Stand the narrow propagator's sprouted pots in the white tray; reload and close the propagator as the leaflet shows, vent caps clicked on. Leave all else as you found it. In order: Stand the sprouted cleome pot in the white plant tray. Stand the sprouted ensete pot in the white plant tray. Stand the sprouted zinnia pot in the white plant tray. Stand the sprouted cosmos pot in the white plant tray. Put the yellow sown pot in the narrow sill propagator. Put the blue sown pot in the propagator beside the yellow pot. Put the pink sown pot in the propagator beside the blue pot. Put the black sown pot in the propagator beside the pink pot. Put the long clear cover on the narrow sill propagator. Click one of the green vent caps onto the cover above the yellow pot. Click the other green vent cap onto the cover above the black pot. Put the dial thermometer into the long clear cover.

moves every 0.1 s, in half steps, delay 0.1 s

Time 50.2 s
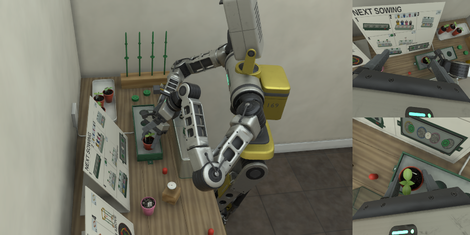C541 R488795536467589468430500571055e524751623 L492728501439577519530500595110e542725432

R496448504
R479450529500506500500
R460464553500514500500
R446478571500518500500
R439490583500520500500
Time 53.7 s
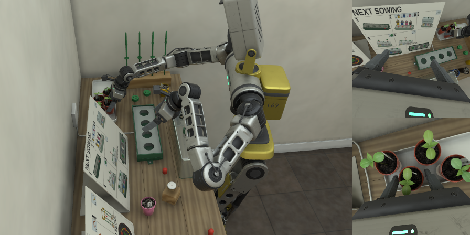C541 R433799603454589492483500599068e524742636 L492728501439577519530500595110e542725432

hold
R500500500
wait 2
R504474500
R510448501500500502500
R527436505500504504500
R548444511499510506500
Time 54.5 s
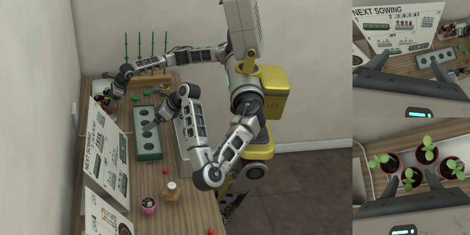C541 R434793603454588492483500599068e524740638 L491728501439577519530500595110e542725432

R569468518499516512500
R580492529500520516500
R566500551498522518500
R542496568498524520500
R519494564500520514500
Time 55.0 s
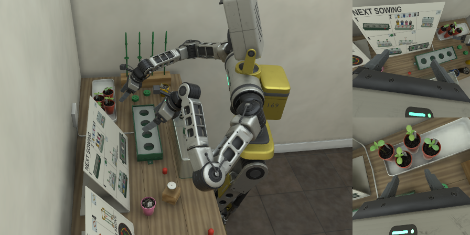C541 R451785610442582500499499600068e539740656 L492728501439577519530500595110e542725432

R502496550499512508500
R497498528500506504500
R499500510500502502500
hold
hold
